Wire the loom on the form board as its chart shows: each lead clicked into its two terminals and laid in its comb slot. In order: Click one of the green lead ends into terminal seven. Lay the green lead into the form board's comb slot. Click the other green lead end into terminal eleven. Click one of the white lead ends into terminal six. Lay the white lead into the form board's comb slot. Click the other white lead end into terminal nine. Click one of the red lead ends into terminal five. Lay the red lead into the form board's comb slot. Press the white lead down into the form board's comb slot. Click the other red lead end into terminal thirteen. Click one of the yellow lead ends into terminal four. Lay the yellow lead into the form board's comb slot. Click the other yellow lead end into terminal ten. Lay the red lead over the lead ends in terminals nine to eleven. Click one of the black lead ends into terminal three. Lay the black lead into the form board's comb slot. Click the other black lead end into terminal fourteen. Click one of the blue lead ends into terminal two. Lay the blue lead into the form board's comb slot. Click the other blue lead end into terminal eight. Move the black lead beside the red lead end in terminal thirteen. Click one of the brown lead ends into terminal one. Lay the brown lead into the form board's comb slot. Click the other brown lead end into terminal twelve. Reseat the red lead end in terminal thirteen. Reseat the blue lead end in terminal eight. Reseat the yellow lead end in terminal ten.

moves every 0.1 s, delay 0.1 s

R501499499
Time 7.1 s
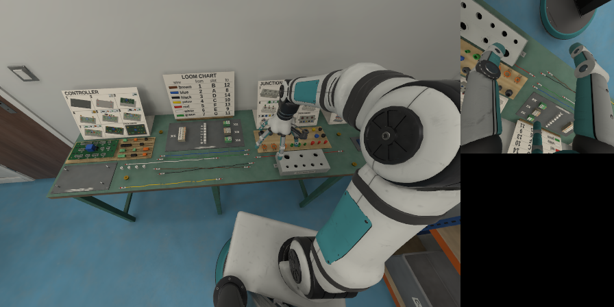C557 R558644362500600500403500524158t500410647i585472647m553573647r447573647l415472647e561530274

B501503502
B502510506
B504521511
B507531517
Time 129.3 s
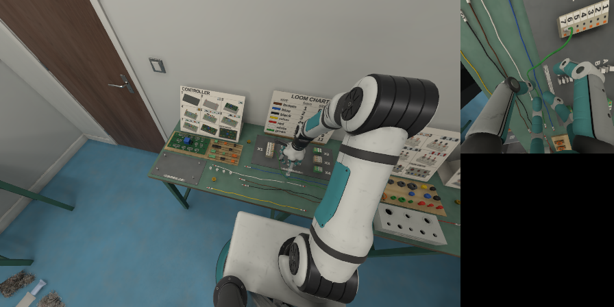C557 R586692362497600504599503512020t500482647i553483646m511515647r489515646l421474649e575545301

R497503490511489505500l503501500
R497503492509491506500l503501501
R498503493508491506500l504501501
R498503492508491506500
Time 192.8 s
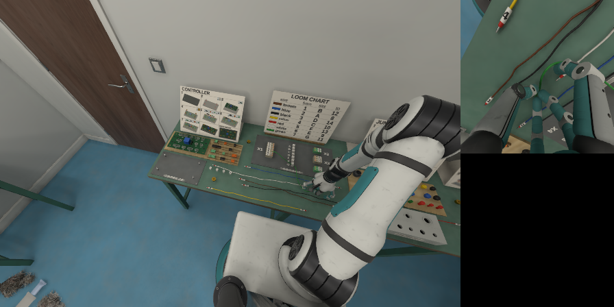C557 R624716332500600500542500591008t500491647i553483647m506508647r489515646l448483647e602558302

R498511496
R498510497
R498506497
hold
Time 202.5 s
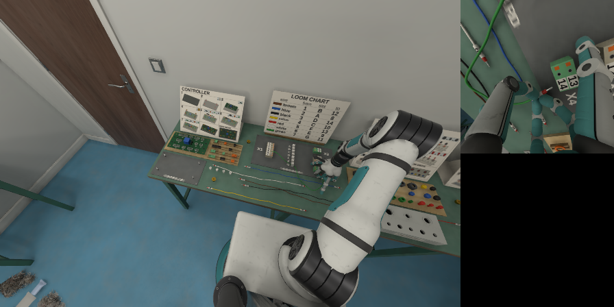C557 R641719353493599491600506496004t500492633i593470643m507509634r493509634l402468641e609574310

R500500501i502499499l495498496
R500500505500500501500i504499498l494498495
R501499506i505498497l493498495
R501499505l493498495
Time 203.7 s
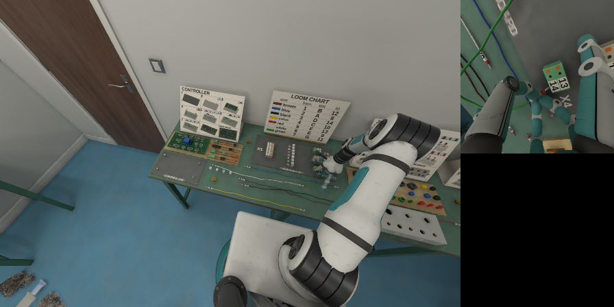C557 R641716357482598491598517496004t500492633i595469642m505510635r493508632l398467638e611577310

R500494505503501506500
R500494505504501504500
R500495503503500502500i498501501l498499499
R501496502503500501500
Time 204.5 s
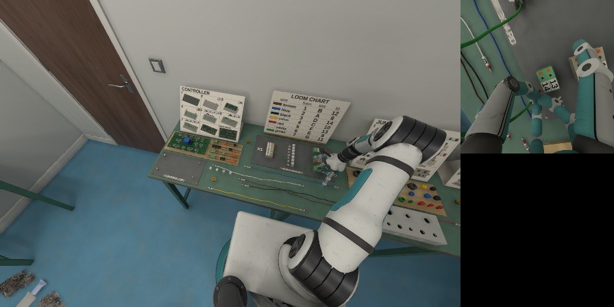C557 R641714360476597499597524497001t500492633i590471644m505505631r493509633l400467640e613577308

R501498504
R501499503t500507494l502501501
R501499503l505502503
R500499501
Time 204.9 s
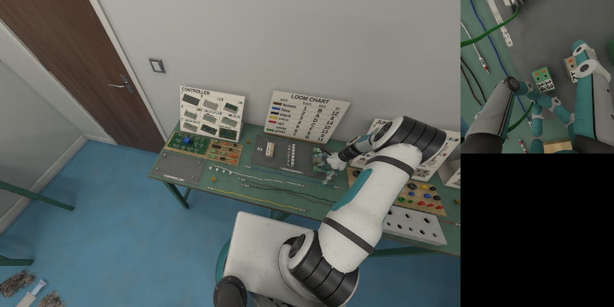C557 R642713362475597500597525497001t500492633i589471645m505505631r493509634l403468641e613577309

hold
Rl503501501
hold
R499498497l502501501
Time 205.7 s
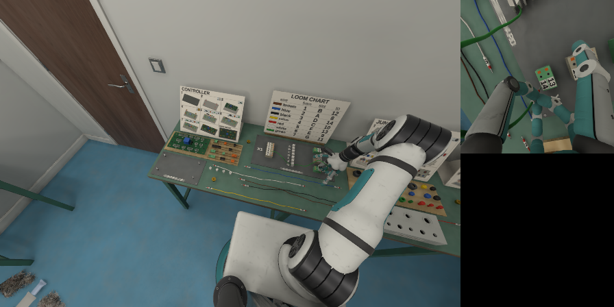C557 R642708359476597501597524494001t500493633i589471645m505505631r493509634l411471645e613573306

R500476490495519500500
R501476494493526500500
R502478501493530500500
R502483513492532502500
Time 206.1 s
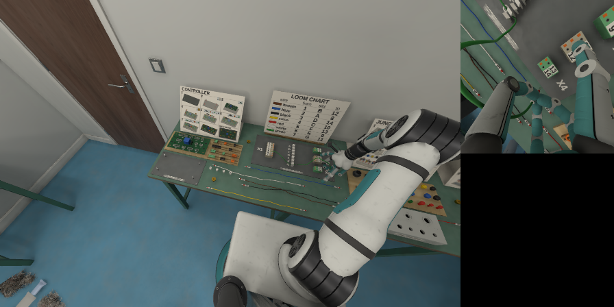C557 R643699359476597501586522454001t500493633i589471645m505505631r493509634l411471645e611566303

R502490525492534503500
R503495532492534504500
R504496534493534505500
R504496533494534505500
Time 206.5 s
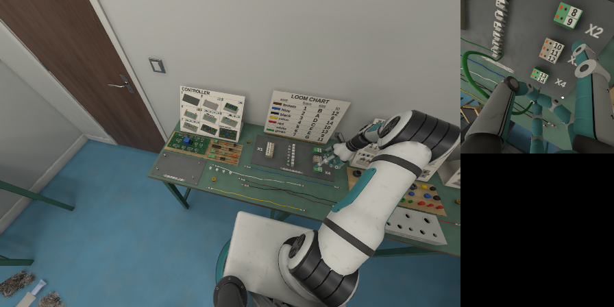C557 R644697372471596503551519416001t500493633i589471645m505505631r493509634l411471645e611573307

R503496533495534506500
R502499529496530506500
R501505524498525505500
R499513516499517503500
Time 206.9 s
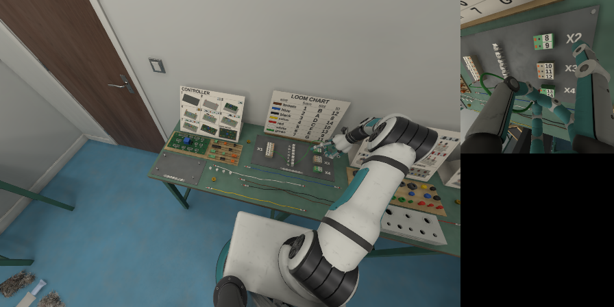C557 R645697384467594510515516402001t500493633i589471645m505505631r493509634l411471645e613581311

R497519507500508502500
R496522501
R496521500
R497515500
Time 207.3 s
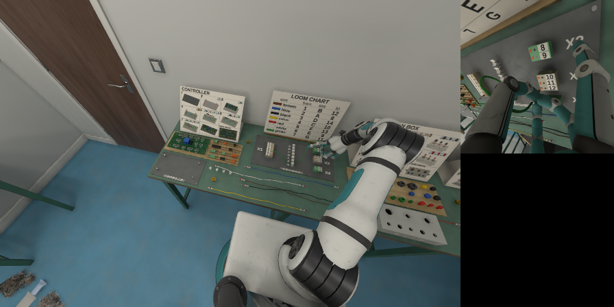C557 R643706386465593512507515401001t500493633i589471645m505505631r493509634l411471645e614588313

hold
R499500499
hold
hold
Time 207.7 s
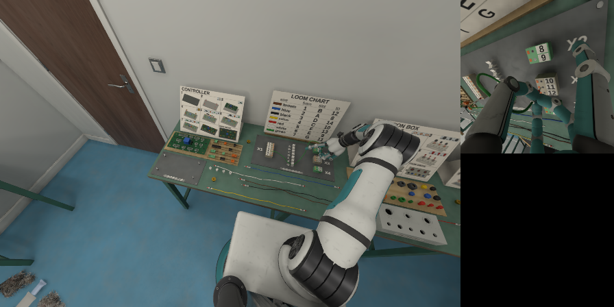C557 R643708386466593512508516402001t500493633i589471645m505505631r493509634l411471645e614589314

R500500499
R500502497
R500505495
R499505495
R497504496
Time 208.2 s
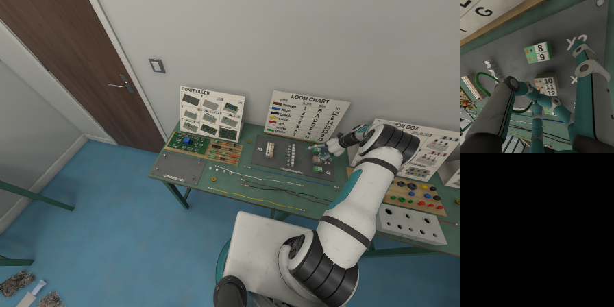C557 R643710385466593512508516402001t500493633i589471645m505505631r493509634l411471645e614590313

R497502497
R498502498
R499502499
R500502499
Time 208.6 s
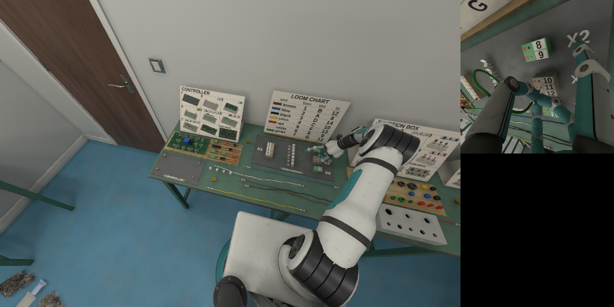C557 R642712384466593512508516402001t500493633i589471645m505505631r493509634l411471645e614590314

R500502500
R501502500
hold
hold
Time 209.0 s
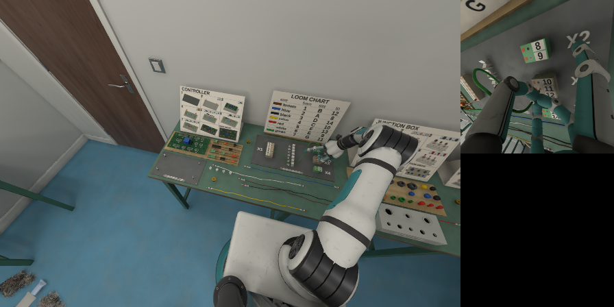C557 R643712385466593512508516402001t500493633i589471645m505505631r493509634l411471645e615591314

hold
Rt500510492i502499499m495495495r507491492l498499499
Rt500514487m493492491r510487487
R499502499i501500499l499500500
R499503499i499500500m492492491
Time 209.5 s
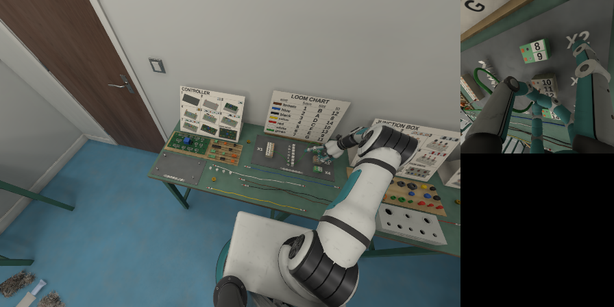C557 R643712385466593512508516402001t500493633i591471645m505504631r493509634l410470644e615591314

R499505499l501500501
R499506499
R499506499
R499505499
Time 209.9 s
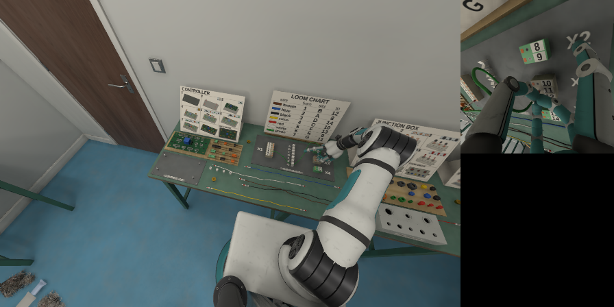C557 R643713385466593512508516402001t500493633i590471645m505504630r493509634l410471645e615592314

R499504499
hold
hold
R499502498
hold
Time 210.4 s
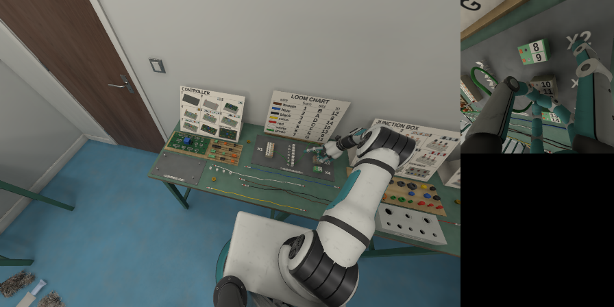C557 R643714385466593512508516402001t500493633i590471645m505504630r493509634l410471645e615592314

R500502499
hold
R499502499
hold
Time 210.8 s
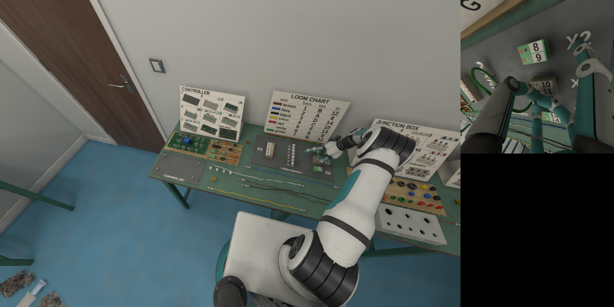C557 R643714385466593512508516402001t500493633i590471645m505504630r493509634l410471645e615592314

hold
R499503499
hold
R499502499
R499501499
R499499499
R500497499
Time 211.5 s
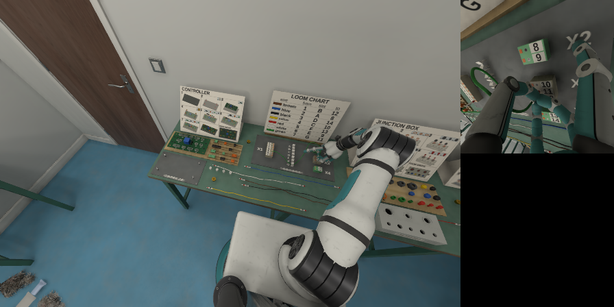C557 R642714385466593512508516402001t500493633i590471645m505504630r493509634l410471645e615592314

R500496499
hold
hold
Rt500508493m496496496r506493494
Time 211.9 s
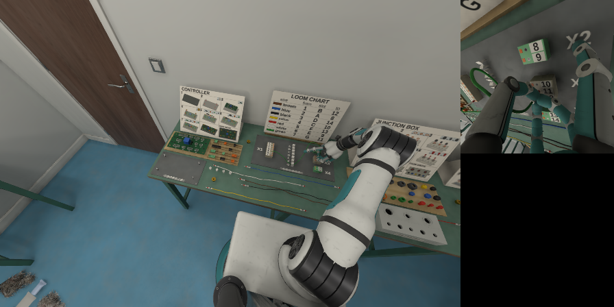C557 R642714384466593512508516402001t500493633i590471645m505504631r493509634l410471645e614592314

Rt500499500m500499500r500499500
Rm500501500r499500500
Rm500501500r499501500
Rt500499500m500501500r499501499
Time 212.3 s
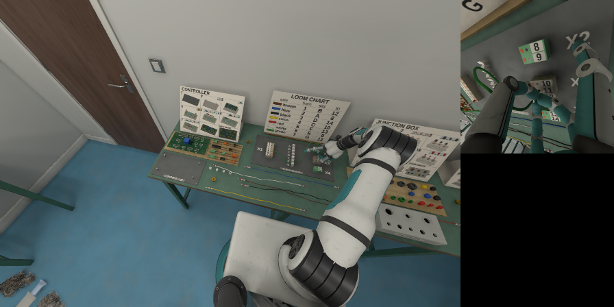C557 R643713385466593512508516402004t500491634i590471645m505505631r492511635l410471645e615591314

Rt500496500i508498496m502503500r499502499l492498496
Rt500493499i515495491m504507500r498504498l487496492
Rt500493499i516495490m504507501r498504499l487496492
Ri514495490m503506501r499502499l488496491
Ri509497493l489496491
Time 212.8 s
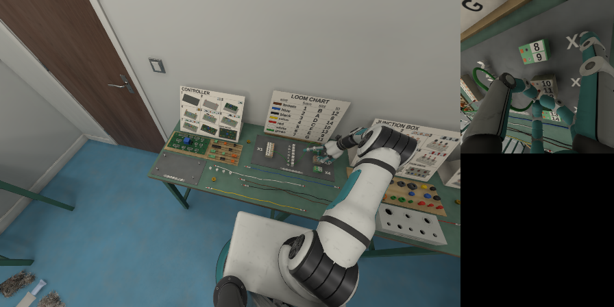C557 R643713385466593512508516402016t500484633i604466636m509511632r490514633l398467638e615591314

R499497499i506498495m501502501l492497493
R499493499
R500487499l497499498
R500483499
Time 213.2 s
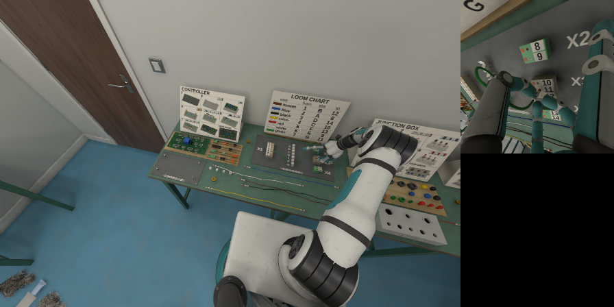C557 R642712385466593512508516402018t500483633i612463630m510514633r490514632l389463630e614589313

R500485499
hold
hold
hold
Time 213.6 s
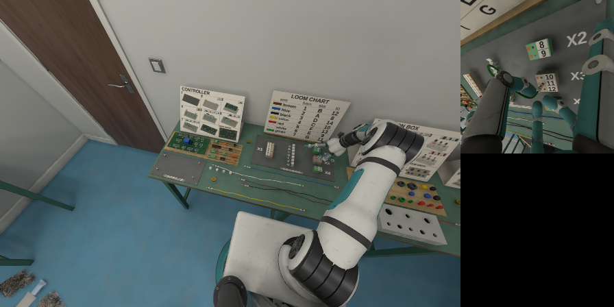C557 R643707385466593512508516402018t500483633i613463629m510514633r490514632l387463629e614587313

R499499499
R500495499
R503490499
R504485499499499498500
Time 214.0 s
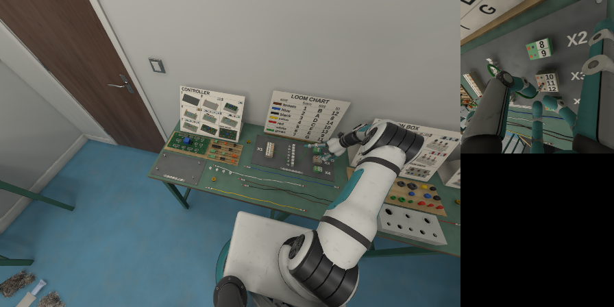C557 R643706385466593512508516402018t500483633i613463629m510514633r490514632l387463629e614586312

R504481500498498494500
R501475501496495487500
R499469500494492479500
R493468499495485477500
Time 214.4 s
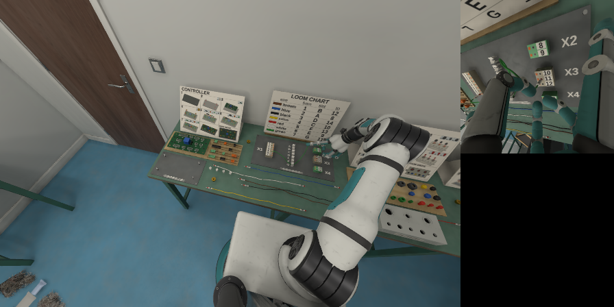C557 R644698385478597507515510402018t500483633i613463629m510514633r490514632l387463629e607576312

R485474497497474482500
R478483495498466489500
R473492494499461495500
R470496492500458499500
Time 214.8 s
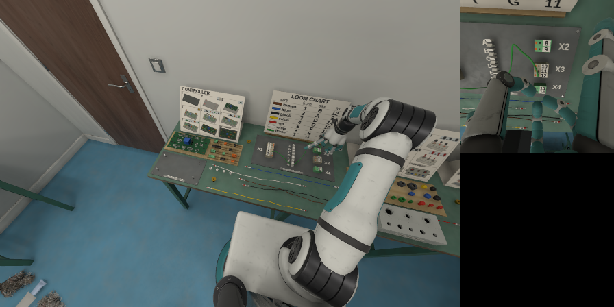C557 R637688383501600500560500420018t500483633i613463629m510514633r490514632l387463629e597564311

R469497492500458500500
R469497492500458500500
R469498492499458500500
R469498492499458500500
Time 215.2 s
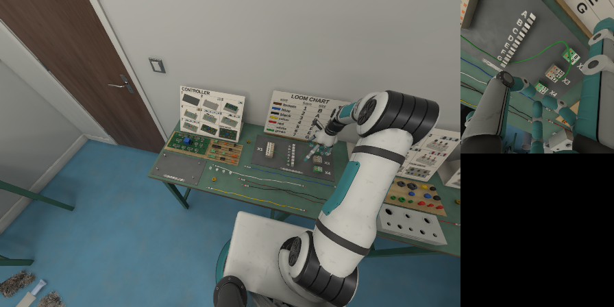C557 R625687380501600500593499464018t500483633i613463629m510514633r490514632l387463629e591558309

R469498492500458501500
R469498491500458501500
R469497492500458500500
R469497492499458500500
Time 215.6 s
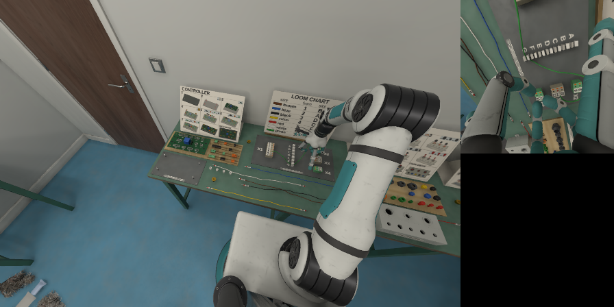C557 R612687377501600500597499526018t500483633i613463629m510514633r490514632l387463629e584553307

R469497492499458500500
R476498494500467501500
R489499496500484501500
hold
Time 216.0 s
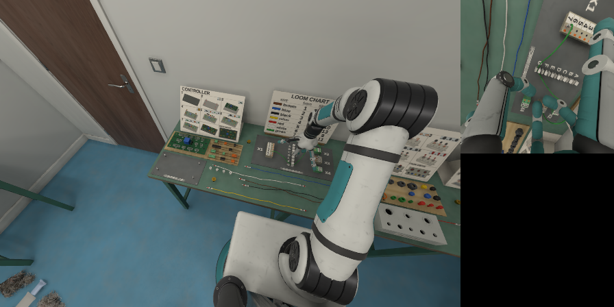C557 R601686374501600500570499571018t500483633i613463629m510514633r490514632l387463629e580550306

R501499499500500500500
hold
hold
R478501498500499500500
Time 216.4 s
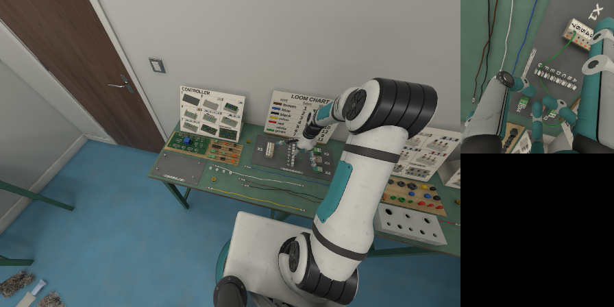C557 R600686374501600500569500572018t500483633i613463629m510514633r490514632l387463629e580550306

R455504497500498500500
R444504496500496500500
R444504496500494500500
R445505496500493501500
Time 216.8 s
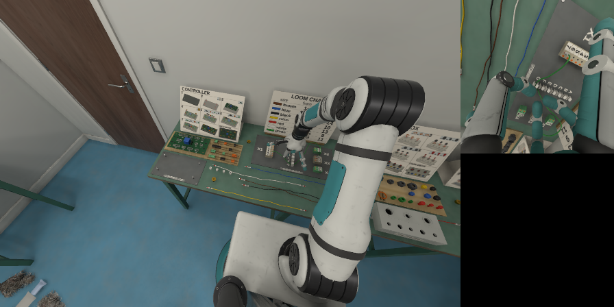C557 R579688373501600500565499576018t500483633i613463629m510514633r490514632l387463629e570549306

R446505496500493501500
R447505496500492501500
R446504496500492501500
R446504496500493501500
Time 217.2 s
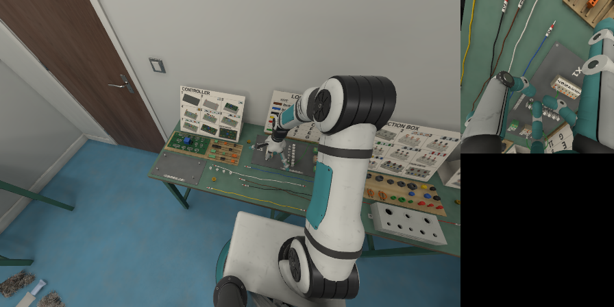C557 R558690372501600500557500582018t500483633i613463629m510514633r490514632l387463629e559549307

R446504496500493501500
R446505496500493501500
R446505496500493501500
R447506495501493501500
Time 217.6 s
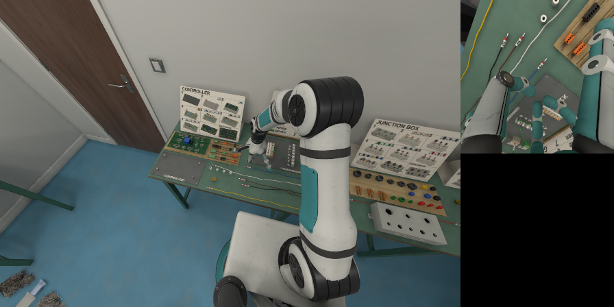C557 R535693371501600500548500588018t500483633i613463629m510514633r490514632l387463629e547551308

R448508496501493501500
R453513496500493501500
R459520497500493500500
R465525497500494501500
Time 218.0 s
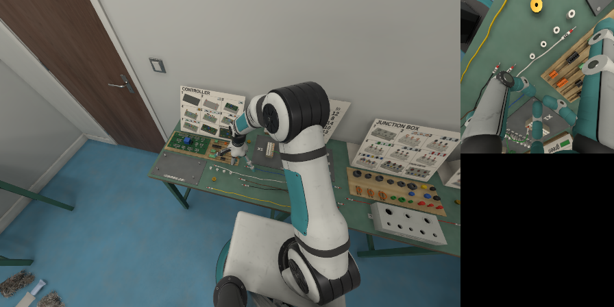C557 R513698369501600500539500592018t500483633i613463629m510514633r490514632l387463629e536557310

R469527497500495501500
R477526498500496501500
R485523498501497501500
R494513498
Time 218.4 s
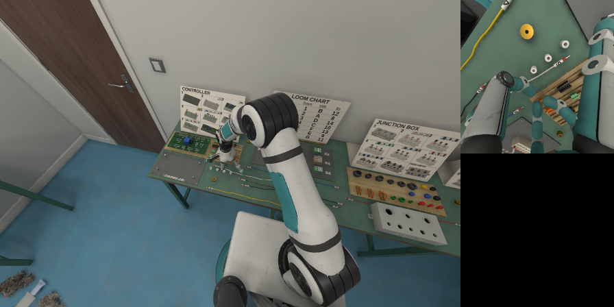C557 R501711368500600500532500595018t500483633i613463629m510514633r490514632l387463629e529566313

hold
R501498499500500500500
hold
hold
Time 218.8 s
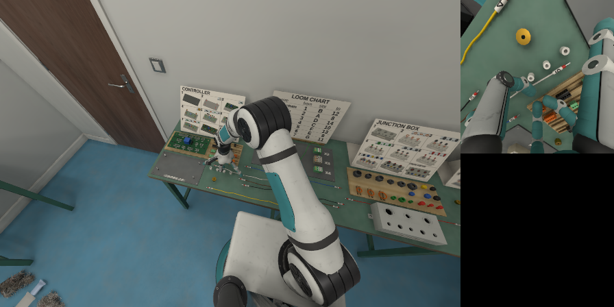C557 R500712368500600500531500595018t500483633i613463629m510514633r490514632l387463629e528567314

R492502502500506501500t500502500m499499500r501499500
R483506506501513502500t500502499m499499499r501499499
R479507507501515502500t500505497i498501502m497496497r503496497l503501503
R480507507501515502500t500501500i500500499m499499500r500499500l500501500
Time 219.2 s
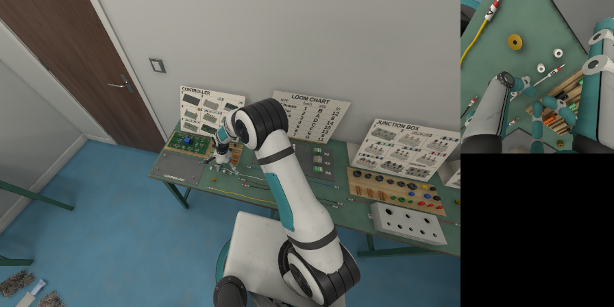C557 R494714370498600500545500589014t500486631i612463630m509512632r491513631l388463630e526571315

R483507506501513501500t500503498i499501501m498497498r502497498l502501501
R487507503500511501500t500498502i502500498m501501502r499501502l499500499
R493507501500506501500m501501501
R498508500l498499498
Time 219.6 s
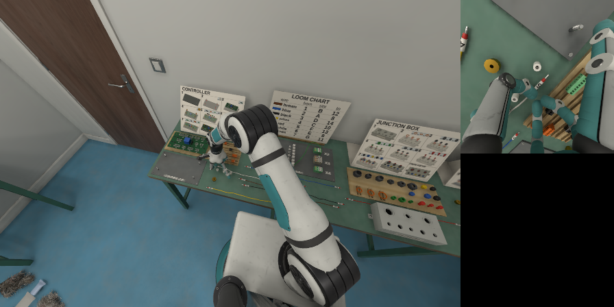C557 R488717372497600501558501581012t500486632i612464630m508511632r492511632l391465633e523576316

R500509499l496499496
R501509499
R501509499
R501508499
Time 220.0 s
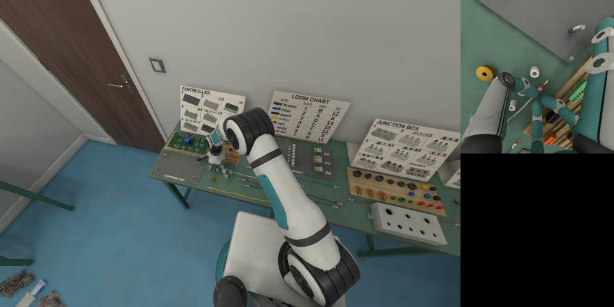C557 R488722373497600501558501581014t500485633i613464629m509512632r491512633l390465632e522579317

R500505498
R498501496
R498501495
R498501496
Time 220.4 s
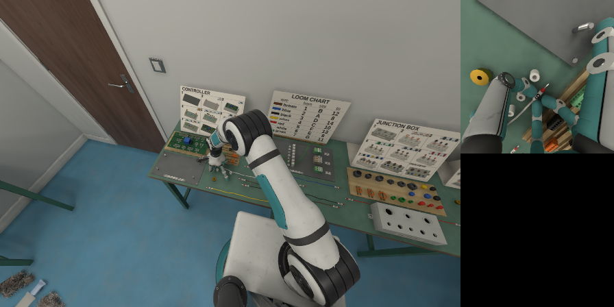C557 R487724372497600501558501581014t500485633i613464629m509512632r491512632l390465632e521580317

hold
R501502498
R501504499
R501504498r499501502
